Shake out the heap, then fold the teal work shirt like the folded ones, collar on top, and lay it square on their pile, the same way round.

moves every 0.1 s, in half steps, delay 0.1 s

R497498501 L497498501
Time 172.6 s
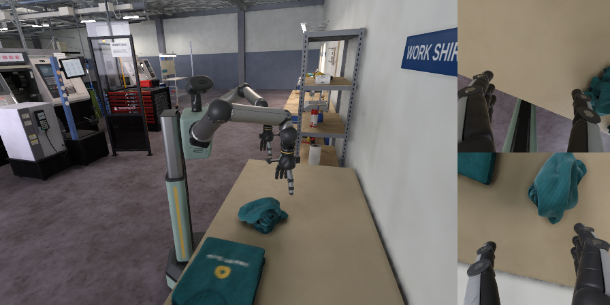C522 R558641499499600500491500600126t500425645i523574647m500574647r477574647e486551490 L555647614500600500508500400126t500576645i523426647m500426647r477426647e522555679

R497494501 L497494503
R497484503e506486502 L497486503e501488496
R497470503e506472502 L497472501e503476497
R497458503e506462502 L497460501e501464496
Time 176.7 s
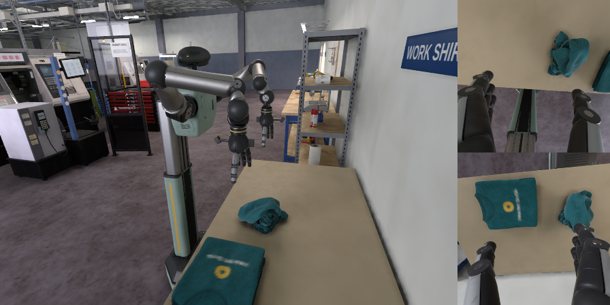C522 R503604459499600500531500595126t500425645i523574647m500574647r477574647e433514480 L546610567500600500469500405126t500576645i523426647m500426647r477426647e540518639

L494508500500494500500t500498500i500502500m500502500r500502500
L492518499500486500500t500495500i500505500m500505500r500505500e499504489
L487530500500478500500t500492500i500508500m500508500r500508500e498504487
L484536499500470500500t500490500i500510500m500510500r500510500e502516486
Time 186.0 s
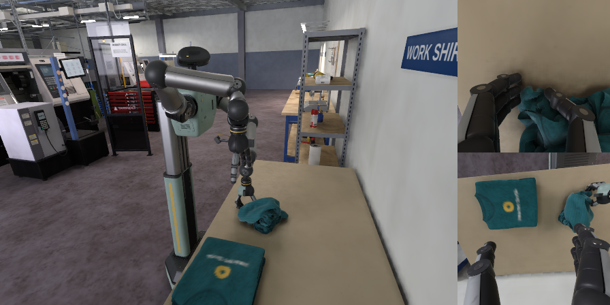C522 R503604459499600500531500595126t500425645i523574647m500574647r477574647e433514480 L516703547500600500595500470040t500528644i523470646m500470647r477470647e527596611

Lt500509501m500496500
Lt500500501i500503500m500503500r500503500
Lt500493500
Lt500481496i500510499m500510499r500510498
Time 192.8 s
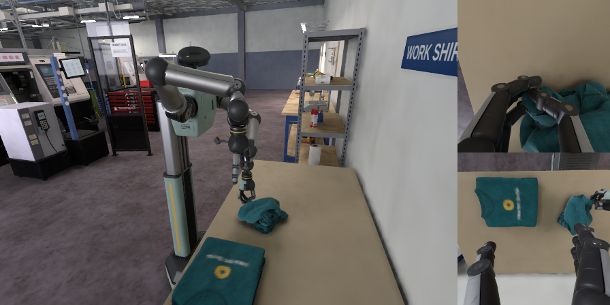C522 R503604460499600500522500598126t500425645i523574647m500574647r477574647e433511481 L518692548500600499595500470000t500500639i523503640m500484647r477502641e531591613

R497500510501478498500e502498501 L510400514e529434507
R499500508501480498500 L513400512501500498500i500501500m500523491r500504498e528410505
R499500508501480496500 L515400513500500494500e520392496
R501498511506480495500 L515404517497500489500t500483489e516394501
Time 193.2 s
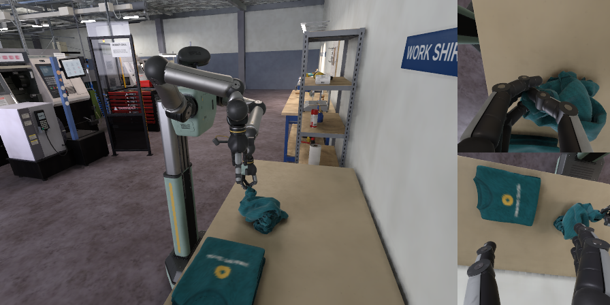C522 R503604461501600501506499600126t500425645i523574647m500574647r477574647e432510482 L521670550502600499595498470000t500499639i523504640m500484647r477502641e539576616

R501496511508482494500 L517406520496500486500e510394509
R503496509508482494500 L522406524495500484500m500524491e503400511
R506496508508482494500 L524406522495500482500i500501500r500505499e497396516
R508496509506482494500 L528408524495500484500e486388517
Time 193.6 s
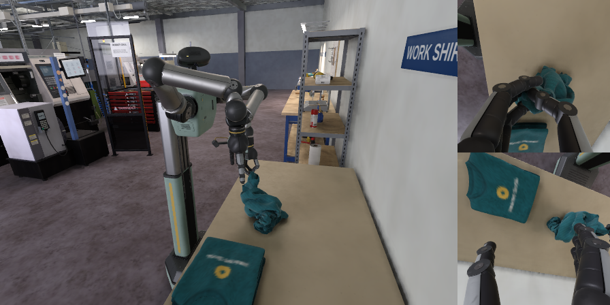C522 R504604463504600507491493599126t500425645i523574647m500574647r477574647e430512481 L525650554514599495594486470000t500499639i523505640m500483648r477502641e541552619

R508496509509482492500 L530410524495500484500r500505498e486398525
R508496509509482492500 L531410527495500484500t500483488m500525490r500505497e485414529
R508496509508482494500 L533408527495500482500e479412533
R510494509508482494500 L533412529495500482500i500501500e480424536
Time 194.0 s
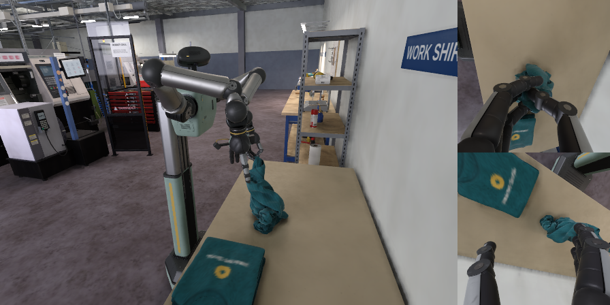C522 R506604464508599514477488596126t500425645i523574647m500574647r477574647e430512481 L533629559527596491592472471000t500499639i523505640m500483648r477503642e539529625

R512494508508482494500 L533412529495500484500e475426538
R512494510508482494500 L535410528495500484500e468420542
R510494509506482494500 L533410527495500484500e470434543
R510494509507482492500 L531412529495500484500e477448545
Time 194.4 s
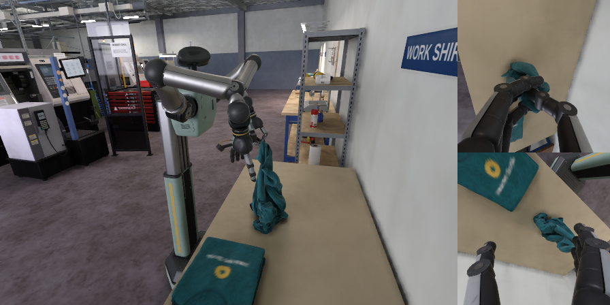C522 R509603466509597523461483590126t500425645i523574647m500574647r477574647e433512481 L542607565540591487586458473000t500498639i523506640m500483648r477503642e532507637

R512494510509484492500 L530412531495500482500e475452547
R512494510508484494500 L531408529495500482500e458440546
R511494512508482494500 L529410528493498483500m500526490e454442546
R511494512509482490500 L525406527493498481500e460454546
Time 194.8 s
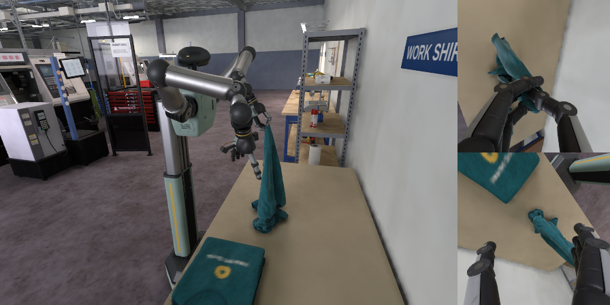C522 R512602468510595530449479583126t500425645i523574647m500574647r477574647e436512481 L549587571552584484580445475000t500498639i523506640m500483648r477503642e523495648

R510496514510482488500 L523408528494500479500e467466544
R512494514509482484500 L523406526493500477500e467468544
R512494516509484484500 L523408526493500475500e468472542
R511494518511484485500 L521406528493500475500e468474542
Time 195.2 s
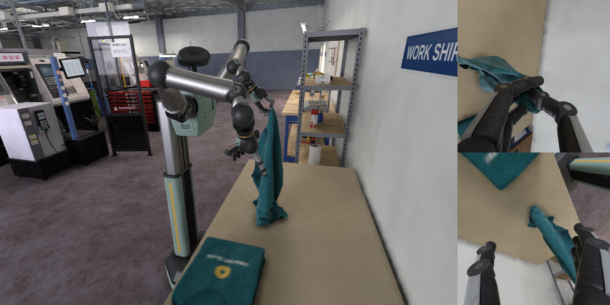C522 R515601471515591539436479574126t500425645i523574647m500574647r477574647e435515479 L554567576565573480570432478000t500498639i523506640m500483648r477503642e516488659

R511492518512484483500 L523406528491500476500e467478544
R513492519510484482500 L523408528491500476500
R513492519509484484500 L521408528493500477500
R514492521511484485500 L521406528493500475500
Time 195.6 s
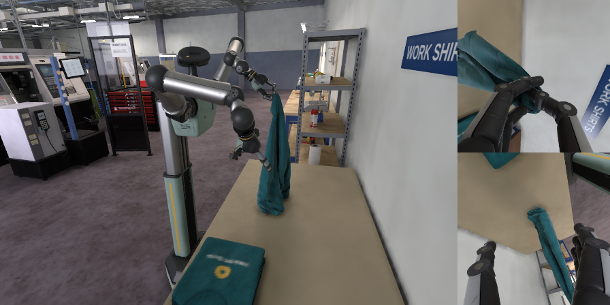C522 R518600474520586548426481565126t500425645i523574647m500574647r477574647e434517478 L559549581576561476558421482000t500498639i523506640m500483648r477503642e510484667

R514492521512484483500 L521408528491498474500e472488535
R514492521510484482500 L519408527491498476500e472490535
R514490523509484484500 L519406527491500476500e476494536
R515490526511484485500 L519406527491500474500e481496534
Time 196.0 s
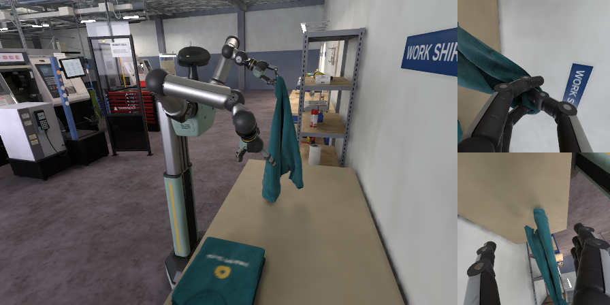C522 R522598478523578557417486553126t500425645i523574647m500574647r477574647e433521476 L564528586585545473543411487000t500498639i523506640m500483648r477503642e504482676

R517490526511484485500 L521406528491500474500e484498531
R517492524509484484500 L521406528493500477500t500483489e497504530
R517490524510484482500 L519406527491500476500
R517490526512484483500 L516408528491500474500
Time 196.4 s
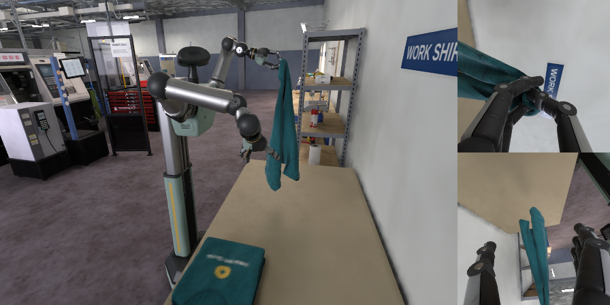C522 R526596484524569568409493540126t500425645i523574647m500574647r477574647e436524474 L570505592592525471524403493000t500498639i523506640m500483649r477503642e501482686

R517490526511486485500 L514410528493500477500m500527489r500506497
R514492523508488488500 L512424523493500481500t500483488i500501499
R509492518506492489500 L507446517494500486500i500501500
R503494511504496495500 L503472511497500491500
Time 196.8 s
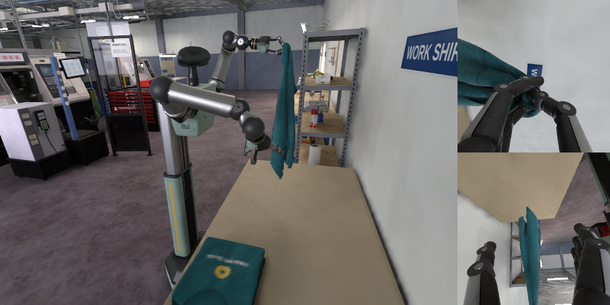C522 R530595488524563574405499531126t500425645i523574647m500574647r477574647e437527473 L573490596595511470511401496000t500497639i523507640m500482649r477503642e500483690

R498498506
L499498504
hold
hold
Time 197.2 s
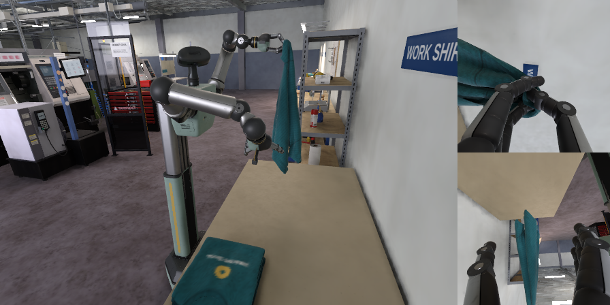C522 R530595489524562575405500530126t500425645i523574647m500574647r477574647e438528473 L573488597595509470508400497000t500497639i523507640m500482649r477503642e499483691

hold
R496496505
R496494507 L496500507
hold
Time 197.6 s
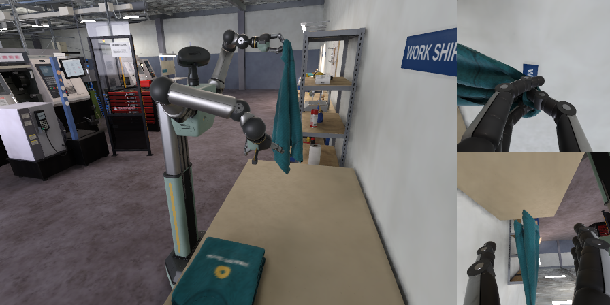C522 R530594489524562575405500531126t500425645i523574647m500574647r477574647e437528473 L573488597595509470508400497000t500497639i523507640m500482649r477503642e500483691

hold
hold
hold
hold
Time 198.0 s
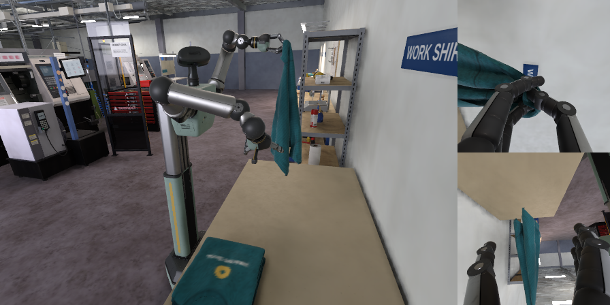C522 R530594490524562575405500531126t500425645i523574647m500574647r477574647e437528473 L573488597595509470508400497000t500497639i523507640m500482649r477503642e499483691

R499498504
hold
hold
hold
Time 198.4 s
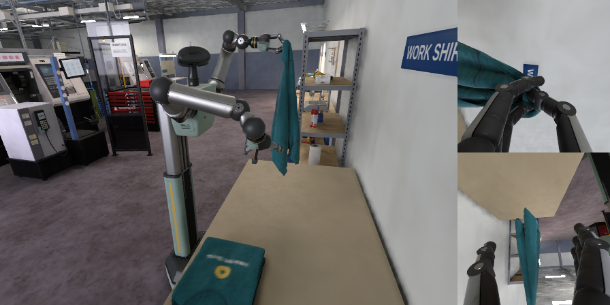C522 R530594490524562575405500531126t500425645i523574647m500574647r477574647e437528473 L573488597595509470508400497000t500497639i523507640m500482649r477503642e499483691

hold
hold
hold
hold
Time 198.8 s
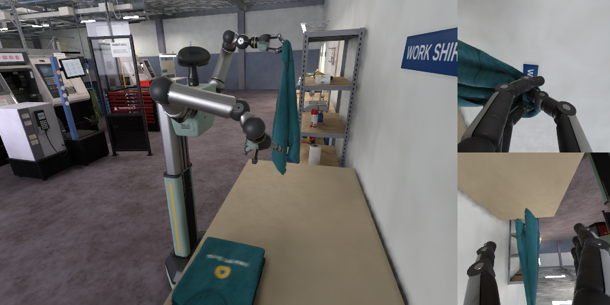C522 R530594490524562575405500531126t500425645i523574647m500574647r477574647e437528473 L573488597595509470508400497000t500497639i523507640m500482649r477503642e499483691

hold
hold
hold
hold
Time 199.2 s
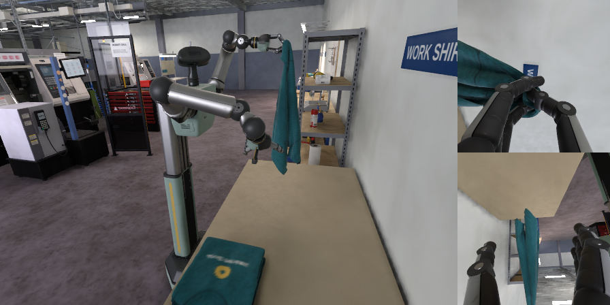C522 R530594490524562575405500531126t500425645i523574647m500574647r477574647e437528473 L573488597595509470508400497000t500497639i523507640m500482649r477503642e499483691

hold
hold
hold
hold
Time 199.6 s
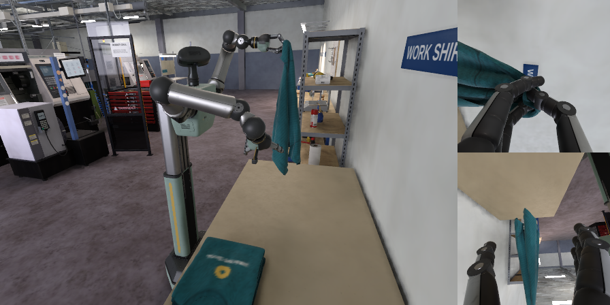C522 R530594490524562575405500531126t500425645i523574647m500574647r477574647e437528473 L573488597595509470508400497000t500497639i523507640m500482649r477503642e499483691

hold
hold
hold
hold
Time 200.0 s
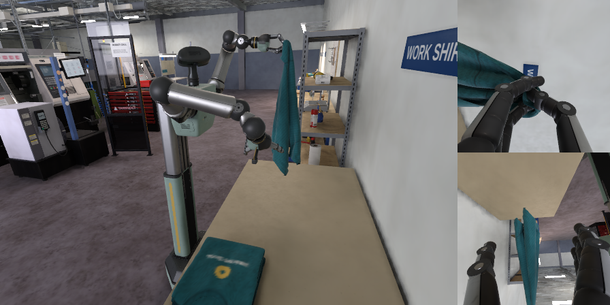C522 R530594490524562575405500531126t500425645i523574647m500574647r477574647e437528473 L573488597595509470508400497000t500497639i523507640m500482649r477503642e499483691

hold
hold
hold
hold
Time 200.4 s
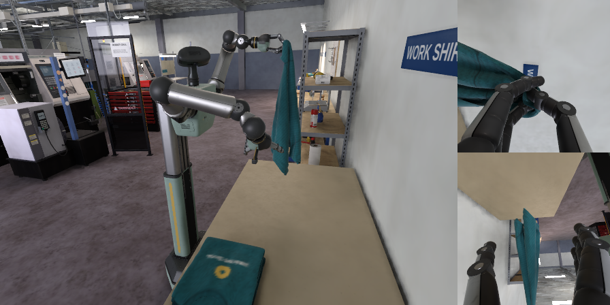C522 R530594490524562575405500531126t500425645i523574647m500574647r477574647e437528473 L573488597595509470508400497000t500497639i523507640m500482649r477503642e499483691

hold
hold
hold
hold
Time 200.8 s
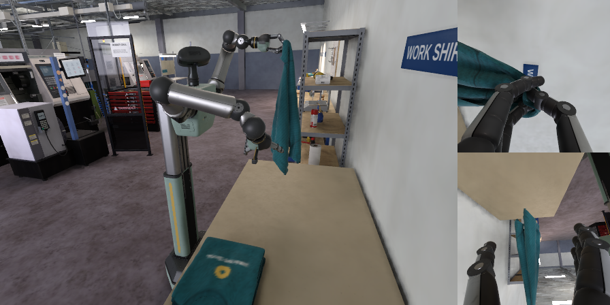C522 R530594490524562575405500531126t500425645i523574647m500574647r477574647e437528473 L573488597595509470508400497000t500497639i523507640m500482649r477503642e499483691

hold
L498498506500506500500
L496498505500512500500
L496498505500520500500
L496498505502526501500e544546552
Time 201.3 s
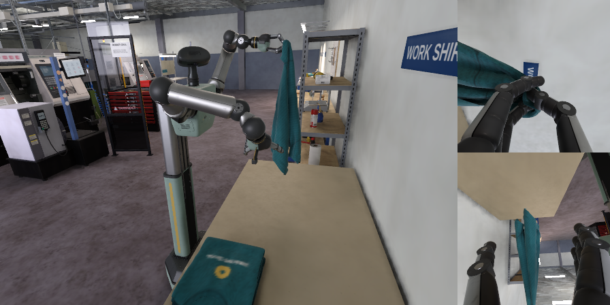C522 R530594489524562575405500531126t500425645i523574647m500574647r477574647e437528473 L573488597593509464508400496000t500497639i523507640m500482649r477503642e502487697

L498496508502528501500e557556552
L498498506502528501500e556560549
L497498503502528501500m500528489e547558542
L495498503502530501500e542560539
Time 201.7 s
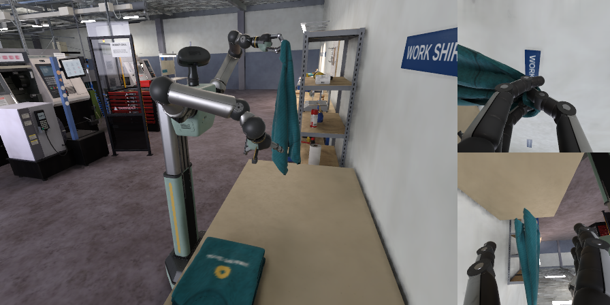C522 R530594490524562575405500531126t500425645i523574647m500574647r477574647e437528473 L572488597585510448508401493000t500497639i523507640m500482649r477503642e511496706

L494496505502530501500
L496496505502528501500t500483488
L496496505503528499500
L496496505502528501500
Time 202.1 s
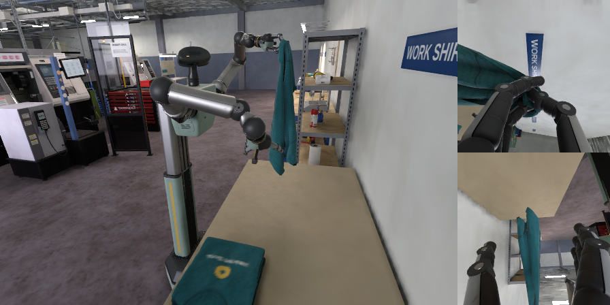C522 R530594490524562575405500531126t500425645i523574647m500574647r477574647e437528473 L572488596572512432507401489000t500497639i523507640m500482649r477503642e517507714

L499498504502528501500
L497498501502530501500
L497498503502530501500
L497496503502528501500
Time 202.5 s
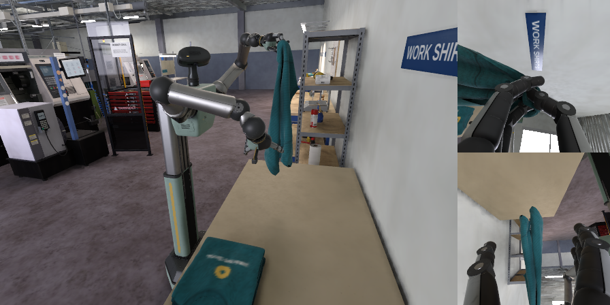C522 R530594490524562575405500531126t500425645i523574647m500574647r477574647e437528473 L571488596556514418504401486000t500497639i523507640m500482649r477503642e520515719

L497496503502528501500
L497498503502528501500
L497498503502528501500
L497498503502528501500
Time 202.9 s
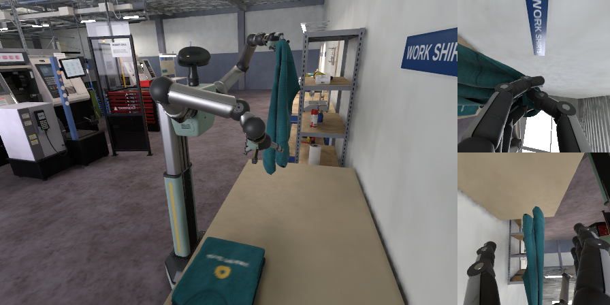C522 R530594490524562575405500531126t500425645i523574647m500574647r477574647e437528473 L571488596537516409502401483000t500497639i523507640m500482649r477503642e522519720

L497498501502528501500
L497498501502528501500
L497498501504528501500
L497498501504528501500
